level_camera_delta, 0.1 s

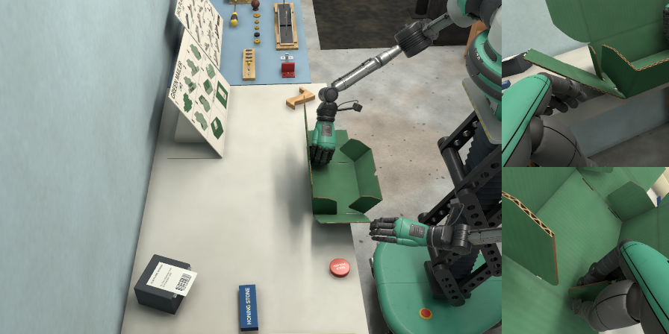R 198 1267 1348, -14 99 -2, -1 -2 -100, 0, tips 16 38 124, 21 50 125, 4 51 124, -12 50 122, -27 49 109. L 357 1267 1041, -39 78 49, 88 48 -7, 85, tips 15 3 125, 21 -97 125, 4 -97 125, -12 -98 122, -28 -97 106. Base. Camera 2085, -3 69 72, 100 4 0

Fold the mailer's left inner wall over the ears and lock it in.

R505518508502500499500t501519493i499489495m500498499r500498498l501499500 L470502505500498500498t500498500i500502500m500501500r500500500l500498500 B500500500
